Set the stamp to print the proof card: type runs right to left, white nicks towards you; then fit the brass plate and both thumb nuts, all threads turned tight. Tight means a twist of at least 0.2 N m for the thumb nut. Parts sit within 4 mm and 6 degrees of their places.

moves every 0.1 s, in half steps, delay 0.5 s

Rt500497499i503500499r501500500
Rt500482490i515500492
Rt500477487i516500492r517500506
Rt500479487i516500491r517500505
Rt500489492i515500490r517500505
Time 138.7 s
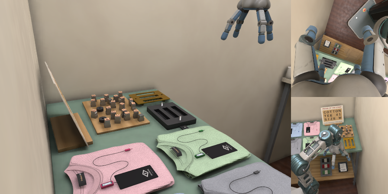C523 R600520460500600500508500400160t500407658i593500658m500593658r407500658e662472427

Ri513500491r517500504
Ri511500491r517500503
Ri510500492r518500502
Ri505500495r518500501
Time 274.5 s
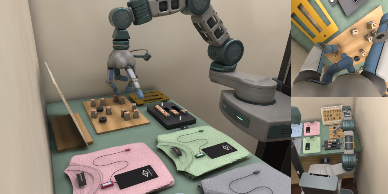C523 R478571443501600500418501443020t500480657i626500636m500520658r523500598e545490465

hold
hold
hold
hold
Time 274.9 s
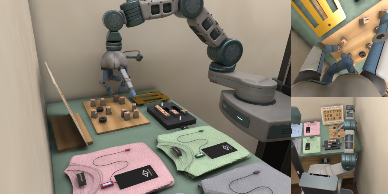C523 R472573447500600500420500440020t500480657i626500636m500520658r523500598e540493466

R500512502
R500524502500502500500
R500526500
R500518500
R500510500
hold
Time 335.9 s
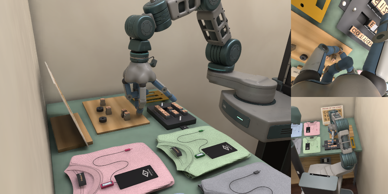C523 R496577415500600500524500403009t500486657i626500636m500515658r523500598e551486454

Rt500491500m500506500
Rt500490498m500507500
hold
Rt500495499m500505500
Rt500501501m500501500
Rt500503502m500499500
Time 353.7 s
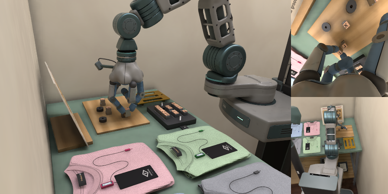C523 R486574409500600500588500547012t500484658i626500636m500516657r523500598e548477430

R545494527497392505500
R547496528499390506500
R545498527499390506500
R547498526499392506500e543496554
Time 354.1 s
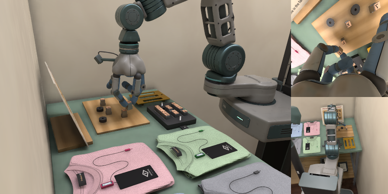C523 R489569410499600499573501569012t500484658i626500636m500516657r523500598e552475433

R545500529500392508500e543496554
R548500530502392510500e544498552
R547502526502392510500
R545504527502392510500
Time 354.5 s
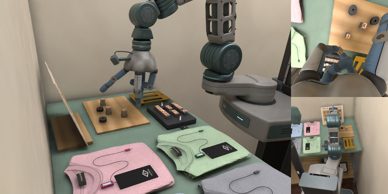C523 R498567415496600496503504600012t500484658i626500636m500516657r523500598e561472442

R545504527502392510500
R542504523505392511500
R535506521505396513500
R524510517504418509500
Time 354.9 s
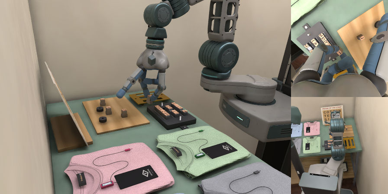C523 R507567421494600493430501572012t500484658i626500636m500516657r523500598e571471453

R515514511503446505500e502498526
R507516503503474503500e490498519
R502518502500492502500e487498507
R503518495e487498499
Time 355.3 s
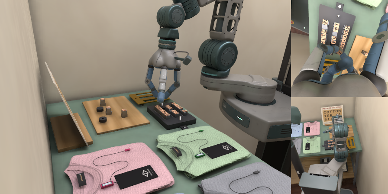C523 R517568426492599490400492501012t500484658i626500636m500516657r523500598e580472463

R503518493e485498497
R501516496e487498499
R500512500e490500500
R500506500e495500503
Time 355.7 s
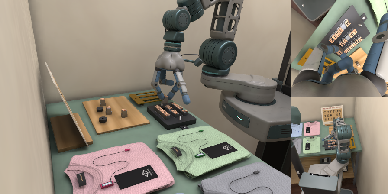C523 R520571429491599489410487459012t500484658i626500636m500516657r523500598e581472468

R502502500e497500505
R504500501e499500506
R507500503
R505500503
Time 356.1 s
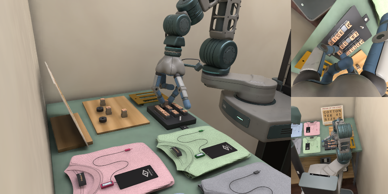C523 R521575428491599488410487458012t500484658i626500636m500516657r523500598e578471468

R502502502500500498500
R498504498504498491500
R493504497509498484500
R492504493511500485500
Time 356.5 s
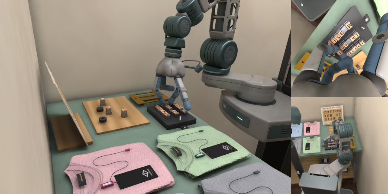C523 R521576428491599488410487459012t500484658i626500636m500516657r523500598e577471469

R495504495510500492500
R497504497507500496500
R498506498506500499500
hold
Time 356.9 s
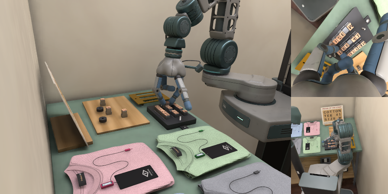C523 R522576428493599489410489458012t500484658i626500636m500516657r523500598e576471468

hold
hold
Rt500494500m500506500
Rt500491500
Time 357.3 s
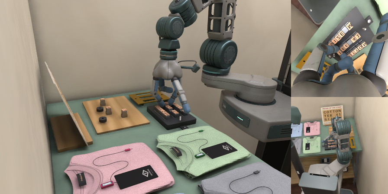C523 R521577428501600496410499457012t500484658i626500636m500516657r523500598e570472463

Rt500489499m500507499
Rt500495500m500503500
hold
Rt500501503m500500502
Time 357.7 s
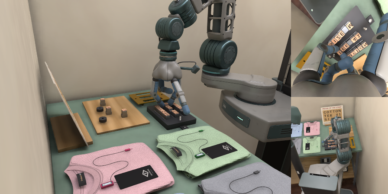C523 R521578428501600497410500457012t500484658i626500636m500516657r523500598e570472462

Rt500504503m500498502
Rt500508502m500496501
Rt500506502m500497501
Rt500502500m500500499
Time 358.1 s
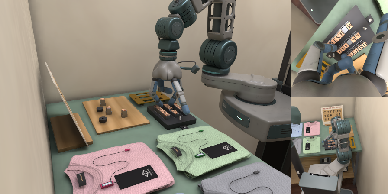C523 R521577427501600497410500457024t500477656i626500636m500521656r523500598e570472462

Rt500497499m500502500
Rt500491498
R500498500t500495498
R500486500t500498499
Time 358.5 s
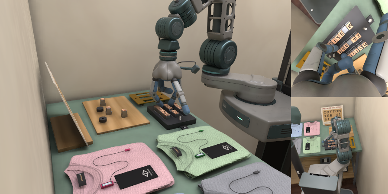C523 R521577428501600498410500457019t500481659i626500636m500519657r523500598e570472462

R500474500
R494476501500494502500t500501500
R487482505502486502500
R476480511502476502500
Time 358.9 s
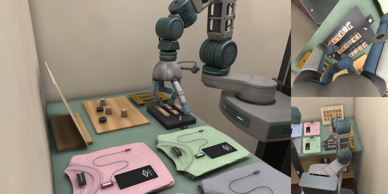C523 R521578428501600497410500457019t500481658i626500636m500519657r523500598e570472462

R467472516502468502500
R472476514502472502500
R481486508502480500500
R491494504502490500500
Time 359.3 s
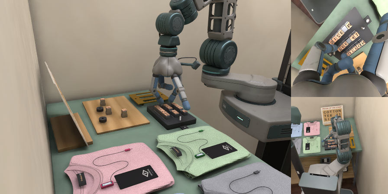C523 R520574428501600498410499456021t500479657i626500636m500520657r523500598e572472463

hold
hold
hold
hold
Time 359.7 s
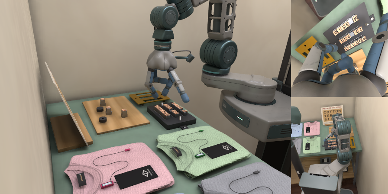C523 R515569430500600499420499439021t500480657i626500636m500520657r523500598e571472464

hold
hold
R497496513500492500500t500475500i433500524m500526500r467500546
R492492530500482500500t500467501i431500522m500538500r424500559
R483498561500468500500t500459501i451500515m500546500r413500553
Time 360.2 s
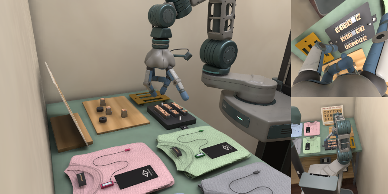C523 R514568431500600500423500436021t500480657i626500636m500520657r523500598e570472463

R475506583500456500500t500458500i496500500m500544499r423500526
R474514596500450500500t500459499i525500499m500542499r436500504
R476516593500450500500t500474499r460500499
R481518572500462500500t500486499
R487516544500474502500t500494499
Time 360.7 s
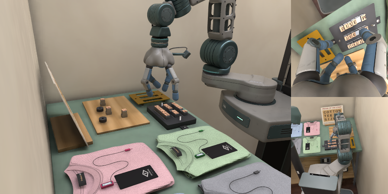C523 R513567435500600500429500429070t500455658i574500659m500544658r487500646e571472465

R494510520m500502500
Ri501500500
R500502500500500500500
hold
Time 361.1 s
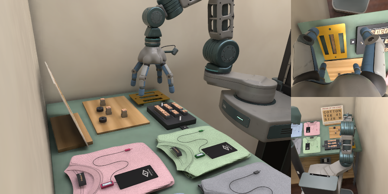C523 R507570455500600500458500409160t500411658i590500658m500590658r412500659e570472470

hold
hold
hold
R500510500
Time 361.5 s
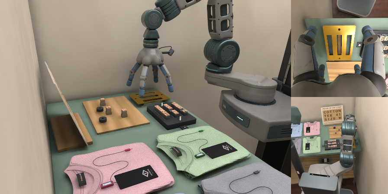C523 R506572459500600500465500406160t500407657i593500658m500593657r407500657e569473472

R500522502
R500532502502498500500
R500538500e482508502
R502538500500500500500
R500534502
R500524500
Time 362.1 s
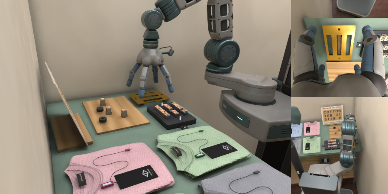C523 R506573459500600500465500406160t500407657i594500658m500593658r407500657e568473472

R500516498
R500508500
hold
hold
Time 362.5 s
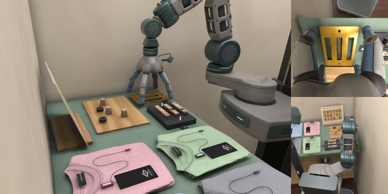C523 R506580459500600500466500406160t500407657i594500658m500593658r407500657e564474472

hold
Rt500513500i488500500m500488500r512500500
hold
Rt500512500m500489500r512500500
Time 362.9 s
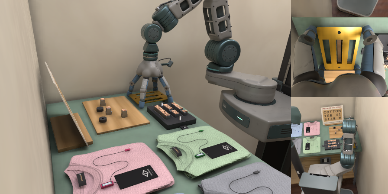C523 R506584459500600500466500406160t500407657i594500658m500593658r407500657e562475472

Rt500502502i495500503m500495503r505500503
Rt500511505i481500507m500481507r518500506
Rt500520505i466500507m500467507r532500506
Rt500523504i463500506m500463505r536500505
Rm500464505
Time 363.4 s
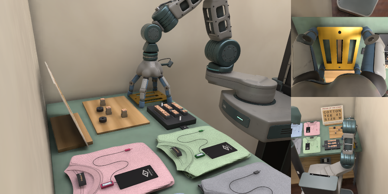C523 R506584459500600500466500406156t500414657i589500657m500588657r412500657e562475472

hold
hold
R500498500
R500490500
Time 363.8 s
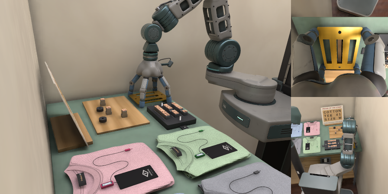C523 R506584459500600500466500406153t500414658i588500659m500587659r414500658e562475472

R500476500
R500464500
R500454500
R502450498500496500500
R505462487500482500500
R514478472500462500500
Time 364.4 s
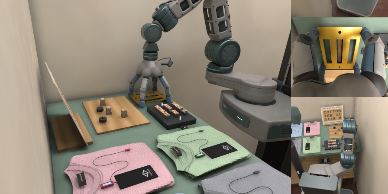C523 R506583459500600500466500406152t500415658i587500659m500586659r414500658e563475472

R527488445500430500500
R539492418500402500500
R548496393500388500500
R552498384500386500500
